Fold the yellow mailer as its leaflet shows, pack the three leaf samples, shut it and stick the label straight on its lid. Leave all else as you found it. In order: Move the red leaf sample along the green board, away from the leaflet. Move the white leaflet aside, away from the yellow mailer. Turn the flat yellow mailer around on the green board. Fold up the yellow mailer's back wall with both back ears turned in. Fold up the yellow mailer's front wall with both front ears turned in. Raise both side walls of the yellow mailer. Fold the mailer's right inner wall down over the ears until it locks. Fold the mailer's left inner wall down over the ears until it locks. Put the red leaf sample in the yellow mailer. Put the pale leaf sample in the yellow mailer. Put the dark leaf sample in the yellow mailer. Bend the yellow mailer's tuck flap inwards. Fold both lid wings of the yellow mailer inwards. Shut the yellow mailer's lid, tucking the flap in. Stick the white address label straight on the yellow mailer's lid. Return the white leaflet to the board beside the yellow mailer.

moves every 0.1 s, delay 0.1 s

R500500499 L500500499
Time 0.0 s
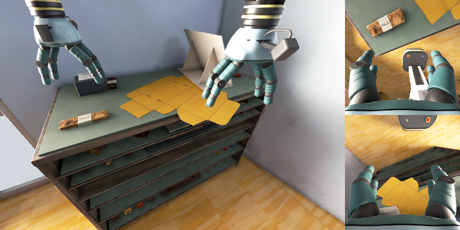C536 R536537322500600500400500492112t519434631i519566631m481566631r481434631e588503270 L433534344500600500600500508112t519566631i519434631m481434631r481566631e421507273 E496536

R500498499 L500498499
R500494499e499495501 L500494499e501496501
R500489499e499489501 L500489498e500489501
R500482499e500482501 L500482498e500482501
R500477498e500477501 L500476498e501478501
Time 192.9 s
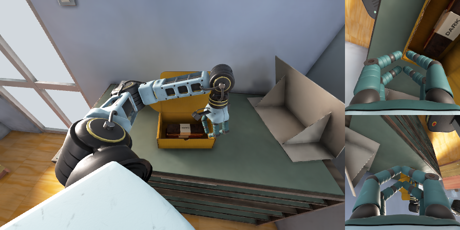C546 R619578277460578549424501435000t519490628i519505626m481507627r481493627e608559185 L541608331509599488462515591011t519516630i519489628m481488628r481511628e464577345 E552546

R517475529516503515500 L554529476491479497500
R511482521512502511500 L538523485493485498500
R505490511
Li500499500
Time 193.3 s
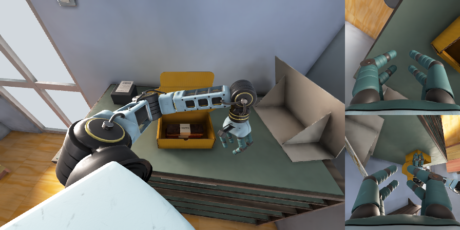C546 R624570287449559562422498438019t519482631i519517631m481517631r481483631e607559194 L559617322514597480442524578025t519521631i519480631m481479631r481521631e478584341 E552546

hold
hold
hold
hold
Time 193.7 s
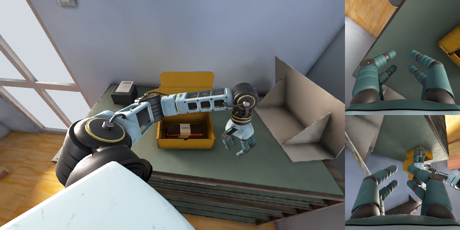C546 R625569288449557564421499438020t519482631i519518631m481517631r481482631e607560195 L561618321516597480440526576026t519521631i519479631m481479631r481521631e479584341 E552546

hold
R498500500 L499500500
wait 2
R499497500 L499498500
R499490499e500490502 L499491500e501492500
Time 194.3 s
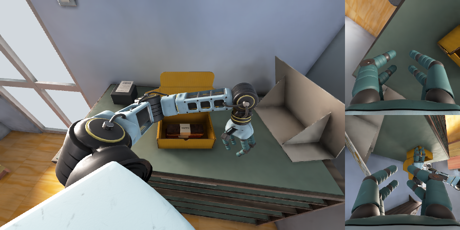C546 R625569288449557564421499438020t519482631i519518631m481517631r481482631e607560195 L561618322516597480441526576026t519521631i519479631m481479631r481521631e479584341 E552546

R498481499e500481502 L499482500e501483500
R498473499e500474502 L499473500e501475500
R498470499e500472503 L499470499e502473500
R499473499e500473503 L499473499e501474500
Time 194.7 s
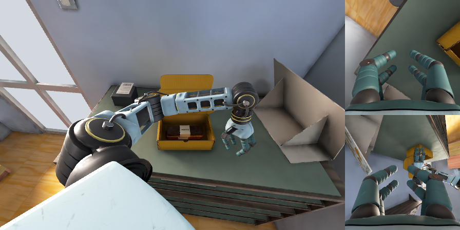C546 R625569288449557564421499438020t519482631i519518631m481517631r481482631e607559195 L561617322516597480441526576026t519521631i519479631m481479631r481521631e478584341 E552546

R499480499e500478502 L499480499e501478499
hold
hold
hold
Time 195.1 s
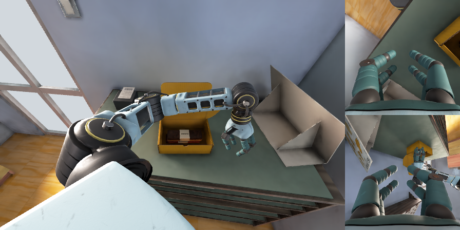C546 R625569288449557564421499438020t519482631i519518631m481517631r481482631e607559195 L561618322516597480441526576026t519521631i519479631m481479631r481521631e479584341 E552546

hold
B500500501
B501499508
B502497518
B503495529
